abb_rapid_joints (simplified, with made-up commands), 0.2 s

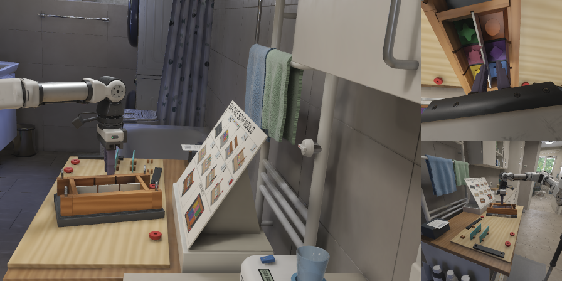R joints 76 104 -85 112 -76 89 19, 669 -146 127, 1 0 -100, -30 95 0, 18. Torso joints 616. Camera 760 -1424 552, 14 96 -25, 99 -13 7
MoveAbsJ [76.5,103.7,-85.1,112.0,-75.6,88.9,18.8], v10, fine, tool0;
g_MoveTo 17.8;
Set_torso [616.4];

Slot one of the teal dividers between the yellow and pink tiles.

MoveAbsJ [74.6,104.8,-83.2,112.7,-73.9,90.0,17.3], v150, fine, tool0;
